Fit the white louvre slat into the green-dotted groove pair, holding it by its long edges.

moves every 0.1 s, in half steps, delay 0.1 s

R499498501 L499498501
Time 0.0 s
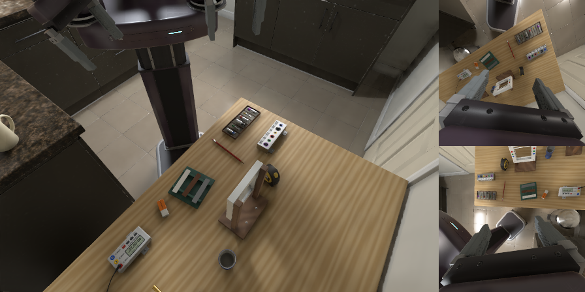C555 R436569367543590499460518410094e400472419 L508566377500600501598500522094e494472434

R499504501 L499504501
R500518503e500518500 L500518503e500518500
R500534503e500536500 L500534503e500536500
R499546501e500544497 L499546501e501544499
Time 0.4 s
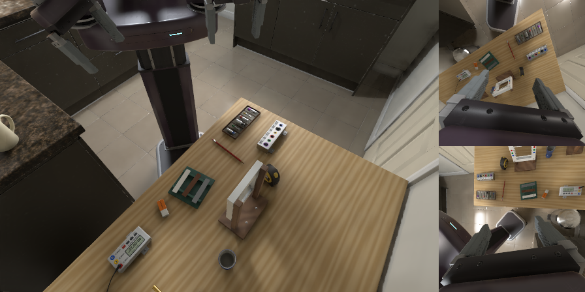C555 R436572368543590499460518410094e400473418 L508569377500600501598500522094e494474434

R499548501e501542493 L500548500e501542496
R499544501e501542496 L500544503e500540497
R501538501e500540500 L500536503e499538501
R500532503e499538504 L499532501e500538503
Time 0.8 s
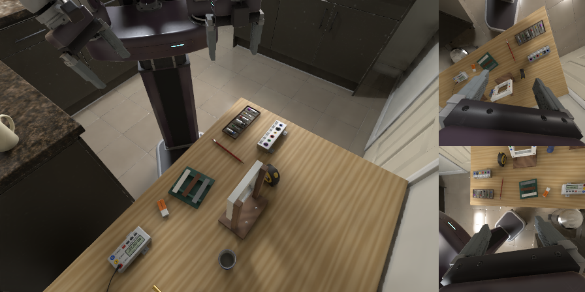C555 R436583367543590499460518410094e401483417 L508579377500600501598500522094e494483433

R499522504e498536511 L499522501e499536507
hold
hold
R500498500
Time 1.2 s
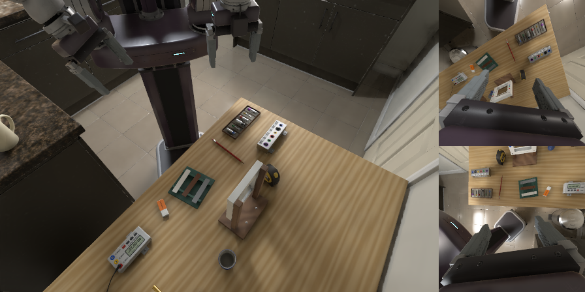C555 R436587368543590499460518410094e400490419 L508583377500600501598500522094e494490434

hold
hold
L497504500499496501500
L494510497494490503497
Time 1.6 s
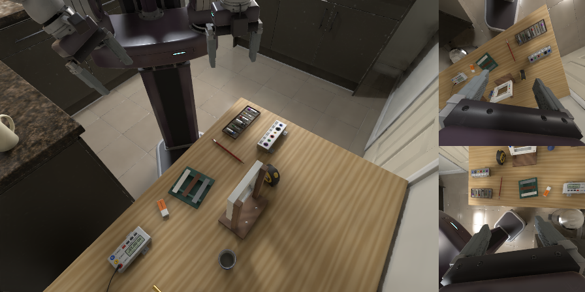C555 R436587367543590499460518410094e400489419 L508583376499600501597501523094e494490434

L488522492490482507500
L483532489488472510497
L477544484486462512500
L472552480485456513496
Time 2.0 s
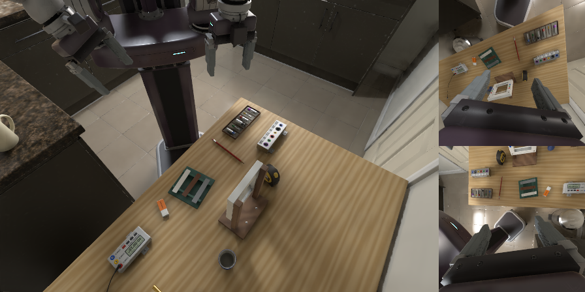C555 R436587367543590499460518410094e400489419 L504591373493599492590510542088e495491432

L469556477488454513500
L469556477491452513497
L468558476493452513500
L466558477495452512496
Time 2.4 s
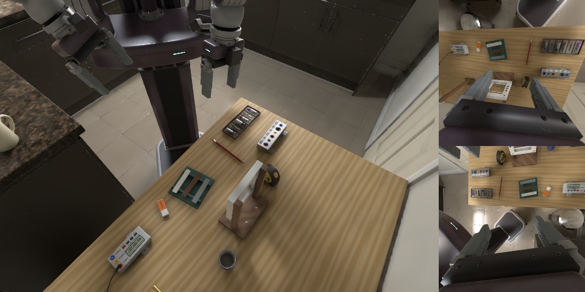C555 R436587367543590499460518410094e400489419 L499602369490598483571519567081e495493425

L466556477498452511500
L468556479499452510497
L469556477499452510500
L468556476500452508496
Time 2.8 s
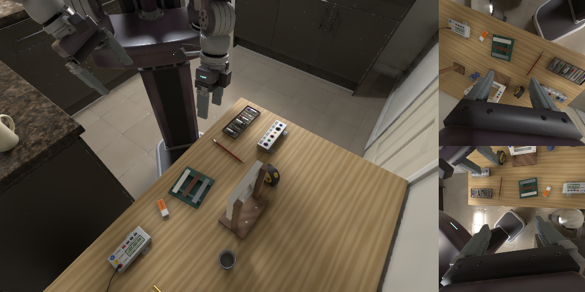C555 R436587367543590499460518410094e400489419 L491617363490597478536524590074e494500410

L468556476502452510500
L468556476502452510497
L468554476502450510500
L466554477502450510496
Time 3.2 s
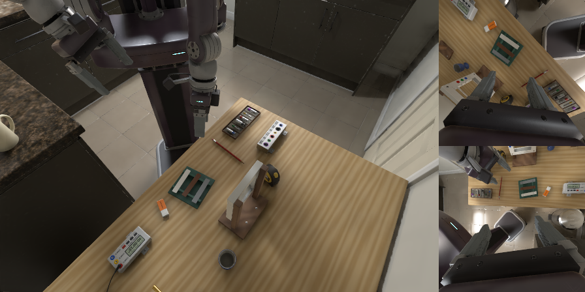C555 R436587367543590499460518410094e400489419 L485629358492597478504523597067e491508401

L465554476500452511500
L466554475500452511497
L468554476499450513500
L468554476496450516496
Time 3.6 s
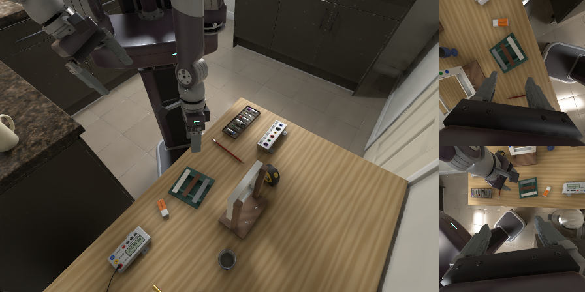C555 R436587367543590499460518410094e400489419 L478642353494597477466520592060e485520393

L468554476497450519500
L468554476497450521497
L469554474494452524500
L469552477493454526497
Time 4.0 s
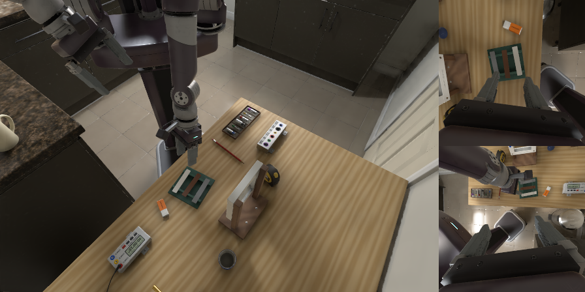C555 R436587367543590499460518410094e400489419 L472655347490596472432514571053e482534392

L474544481493460526500
L478534485493466526500
L485522489494476519500
L493512493495488512500
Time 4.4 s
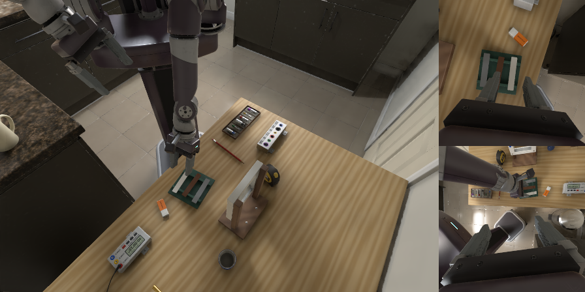C555 R436587367543590499460518410094e400489419 L467665343483592464412502547050e482551397

L494504497497496506500
hold
hold
hold
L501498501
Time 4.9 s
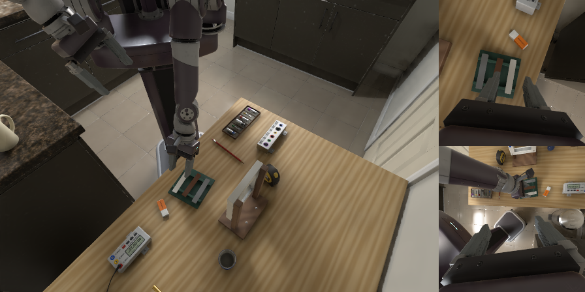C555 R436587367543590499460518410094e400489419 L466666342481591462411500545050e482553398

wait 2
L500498503
L500498503500500500477
L500506503
L500516503
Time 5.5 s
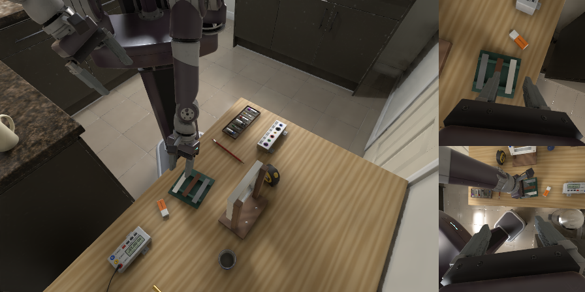C555 R436587367543590499460518410094e400489419 L466666342481591462411500545028e482553397

L500530503
L500544503
L499544501499500501500
L500538503
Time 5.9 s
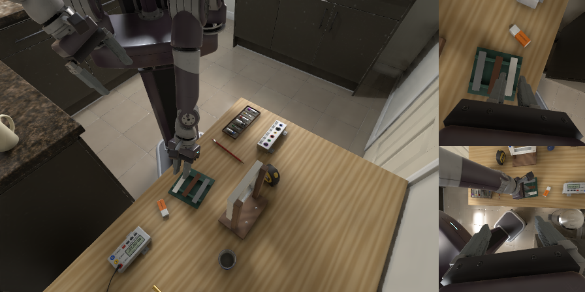C555 R436587367543590499460518410094e400489419 L466674342481591463411500545027e482562397

L500528503
L500522503
L500514503
L501508501
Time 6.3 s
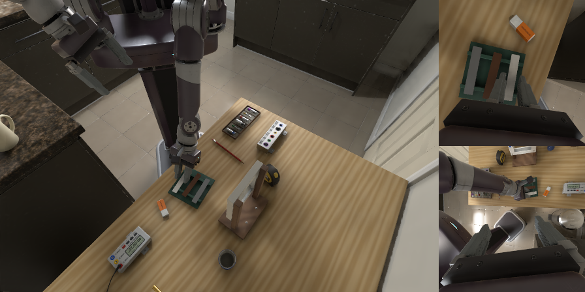C555 R436587367543590499460518410094e400489419 L466681343480591463411500545027e482567397

hold
hold
hold
L500500503500500500487
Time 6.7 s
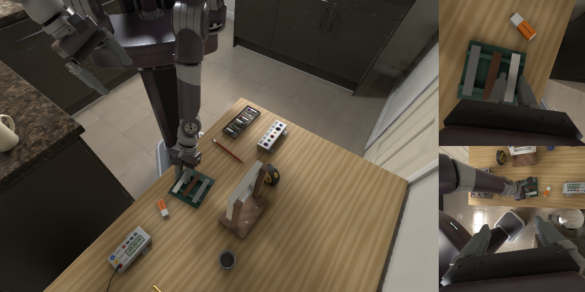C555 R436587367543590499460518410094e400489419 L466681342480591462411500545027e482568397

hold
hold
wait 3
L500494503
L501488501
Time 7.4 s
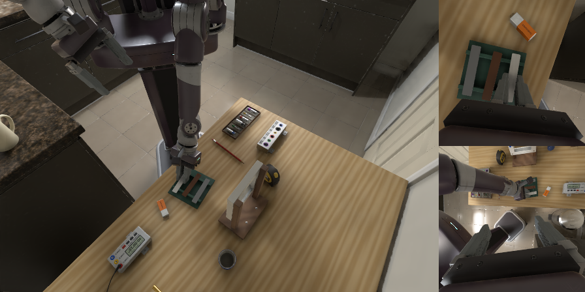C555 R436587367543590499460518410094e400489419 L466681343480591462411500545017e482568398

L504474498500500494500
L510462498498502487500
L518452495499504477500
L528448490497504468500
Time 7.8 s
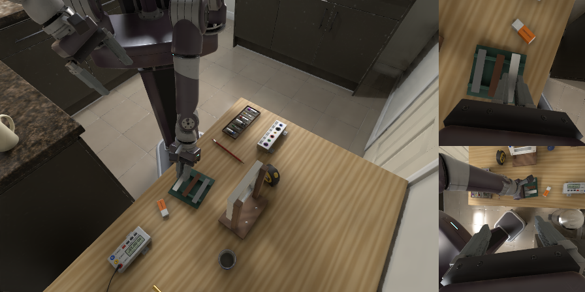C555 R436587367543590499460518410094e400489419 L468674342489592462412508547017e481560398

L533446487494504462500
L538448486491506462500
L542452487488508462500
L543458485487508461500e492490520
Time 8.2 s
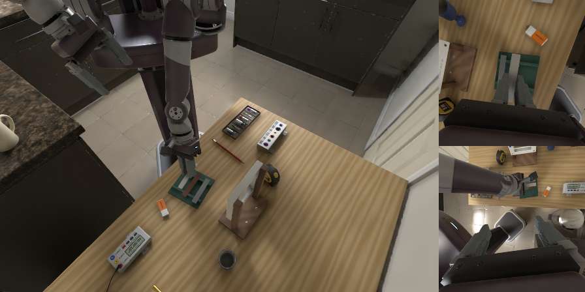C555 R436587367543590499460518410094e400489419 L476663339512589456421535550017e478553401

L545462484483510463500e496496516
L546464482480510465500e499500513
L546464482477508466500e500502511
L547466484476508467500e502504507
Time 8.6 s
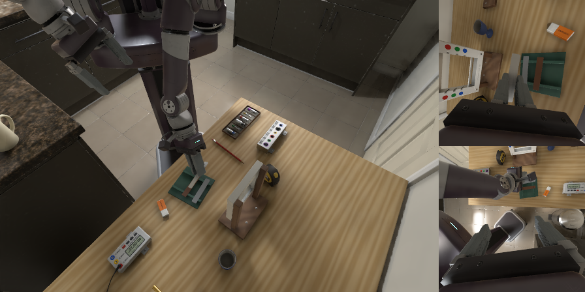C555 R436587367543590499460518410094e400489418 L486655335530577444437561549017e478552404

L547466484476510470500e506508503
L546468485475510471500e508510497
L545474484473508473500e508516491
L545478484472508474500e509522487
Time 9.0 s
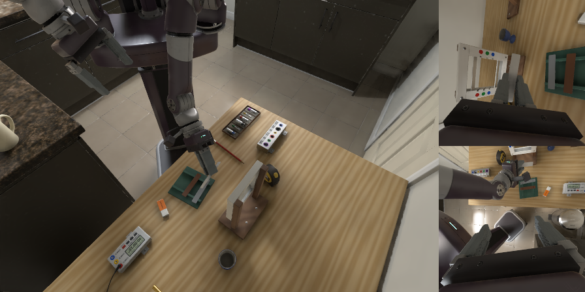C555 R436587367543590499460518410094e400489418 L496649331540558429456580540017e480554404

L545482484471508476500e512528484
L542484484471506479500e516534477
L539486487474506481500e516534477
L534488490478504485500e518530481
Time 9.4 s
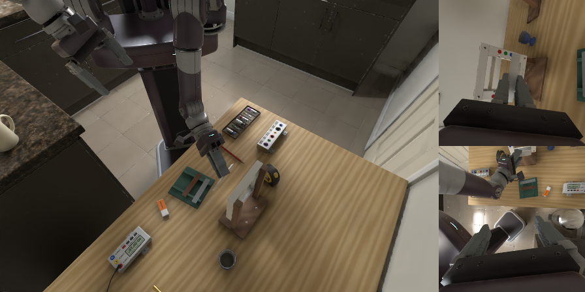C555 R436587367543590499460518410094e400490419 L506645327544535417472593524017e483560400

Re500496497 L524490495484502491500e512522487
L514494499490502493500e508514491
Le503508494
hold
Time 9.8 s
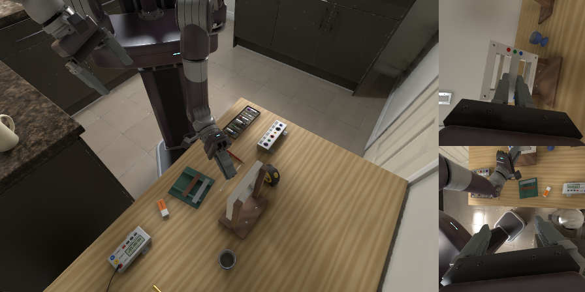C555 R436587367543590499460518410094e400489419 L509644326544526414477596517017e485564398

hold
hold
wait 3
L500496503
hold
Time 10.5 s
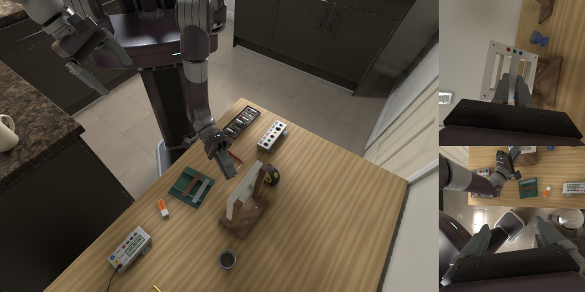C555 R436587367543590499460518410094e400490419 L509644326544526414477596517017e485563398

hold
hold
L508502494493500493500
L518504484487500485500
L526508475484502479500
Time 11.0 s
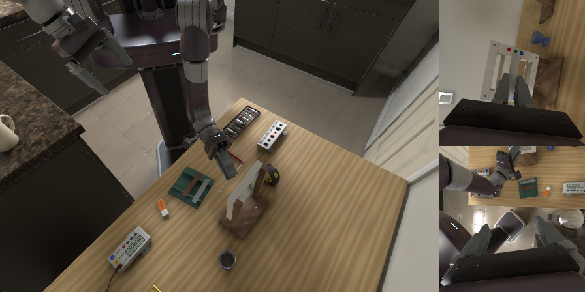C555 R436587367543590499460518410094e400489419 L510644325545523414479597515017e485565397

L529510472483502477500
L525506479486500482500
L518502489
L511500494497502497500
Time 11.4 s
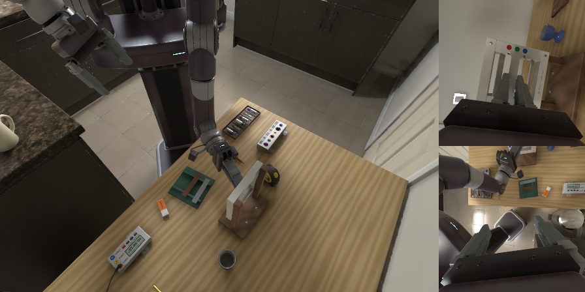C555 R436587367543590499460518410094e400489419 L516647319547506412495600504017e489578394

L508498494500500500500
L508498494505500507500
L508498494509500514500
L510498495512498516500
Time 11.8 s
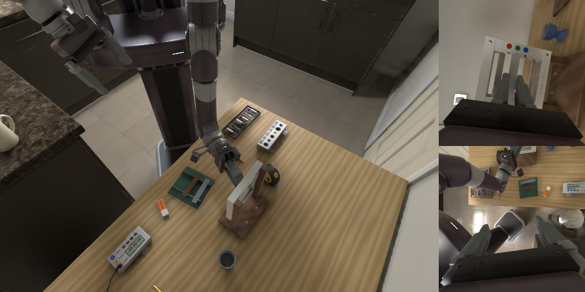C555 R436587368543590499460518410094e400489419 L516647319546508411493600505017e490578394

L508498494514498518500
L507498495512498516500
L506496497510500512500
L504496498506500508500
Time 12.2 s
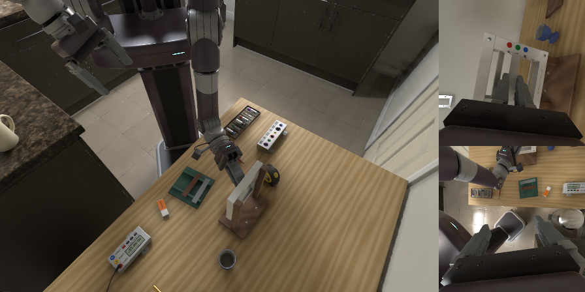C555 R436587367543590499460518410094e400490419 L517647318544524413479596516017e491568394

L501496501
L496496504496498496500
L492496509491500489500
L490494507486500482500
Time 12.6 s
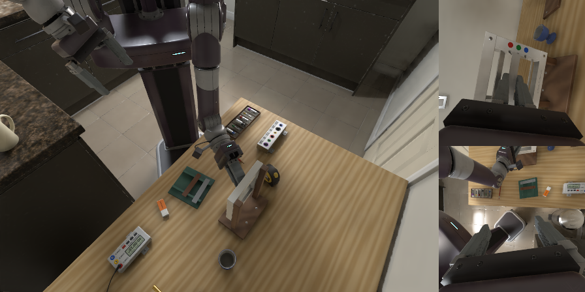C555 R436587367543590499460518410094e400490419 L517647319544524413479596516017e490569394

L492492506481500477500
L496492504479500473500
L496494504479498473500
L497494506479498473500
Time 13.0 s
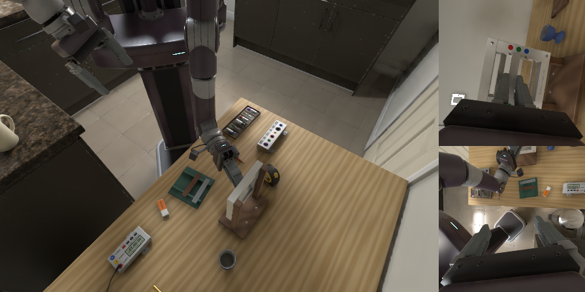C555 R436587367543590499460518410094e400489419 L515646319546507411494600505017e489577394

L497492506479500473500
L499494504479500473500
L499494504479500473500
L497494506479500473500
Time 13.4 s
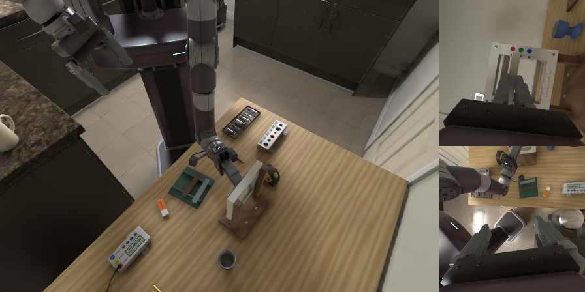C555 R436587367543590499460518410094e400489419 L515644320545481413518598488017e489593395

L497494506480500474500
L499496504485500481500
L499498504490500488500
hold
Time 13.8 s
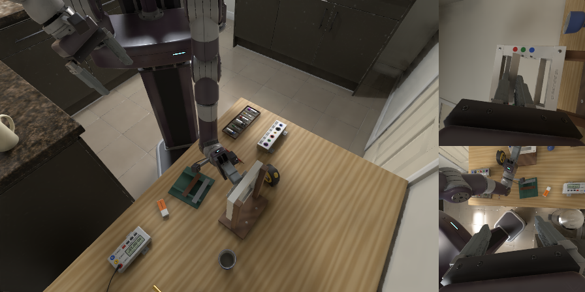C555 R436587367543590499460518410094e400489419 L514644320541462417535591476017e490603396

hold
hold
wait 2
L501498501
L503498500500500497500
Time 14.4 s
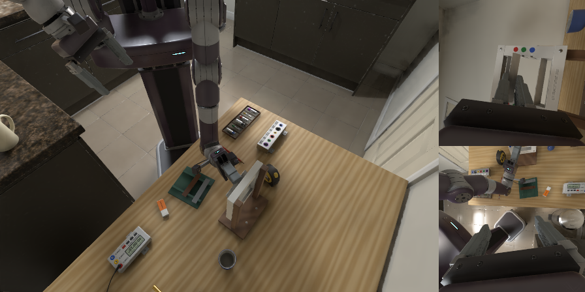C555 R436587367543590499460518410094e400489419 L514644320540461417536590475017e490604396

L503498497
L504498496500502497500
L506498497
L506500500
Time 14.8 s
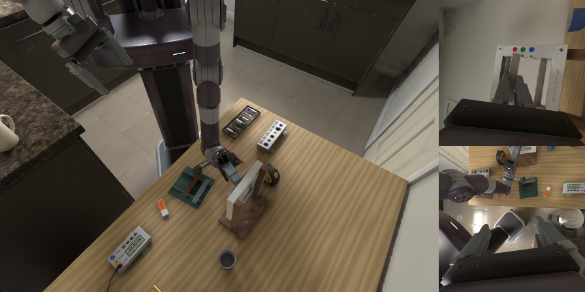C555 R436587367543590499460518410094e400489419 L515644319539460417537589475017e492604396

L503500500
L501500499
L501500499
L501500499
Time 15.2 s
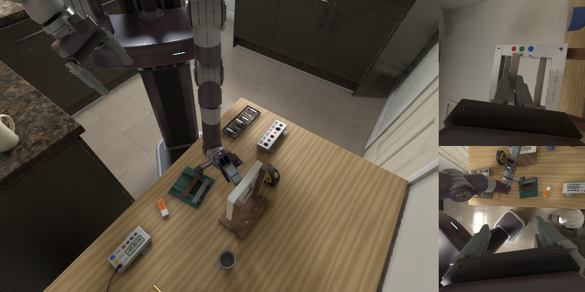C555 R436587367543590499460518410094e400489419 L516644319538460417537589475017e492605396

L501500499499502501500
L503502497
L506502497499502501500e504504496
L507504498e505502488
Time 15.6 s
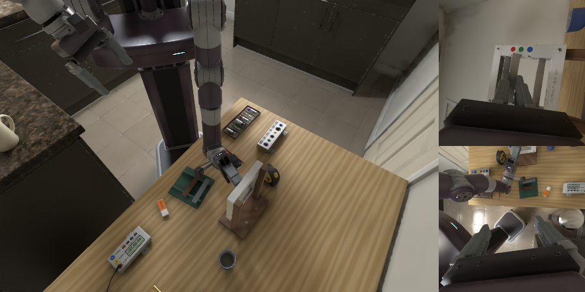C555 R436587367543590499460518410094e400490419 L516645318538460417537589474017e493606396

Re500498500 L506504497
L506502497499500501500
L504502498500500503500
L506504497
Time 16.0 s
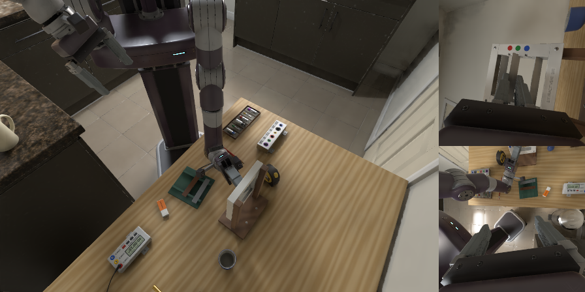C555 R436587367543590499460518410094e400489419 L517646318538460417536589473017e493607395

L506502497
L504502498
L504500498
L503500500
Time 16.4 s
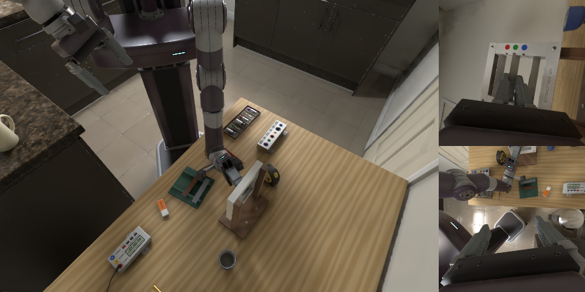C555 R436587367543590499460518410094e400490419 L518647317538460417535590473016e494608395

hold
hold
L501498501500500500508
hold
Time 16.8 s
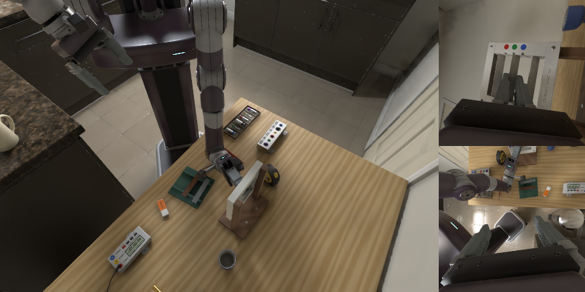C555 R436587367543590499460518410094e400489419 L518647317538460417535590473024e494608395

L501498501
hold
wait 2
L500500503501500501500
L499500504
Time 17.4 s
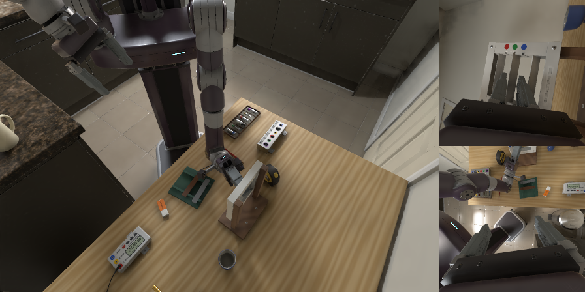C555 R436587367543590499460518410094e400490419 L518647317538460416535590474024e494608395

L493500507502500504500
L488502510503500506500
L484500515506500508500
L475498521512500514500
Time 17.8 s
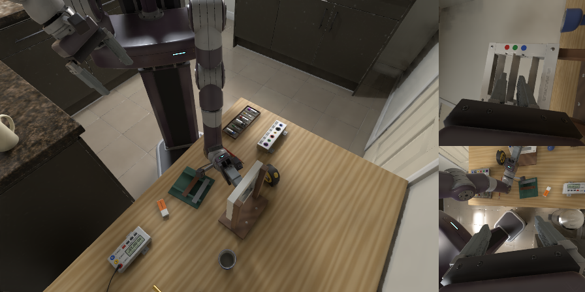C555 R436587367543590499460518410094e400490419 L517648318539463416533591476024e492606395

L469488525516500521516
L462480527522500529500
L459468530527500536540
L458456534530498541540
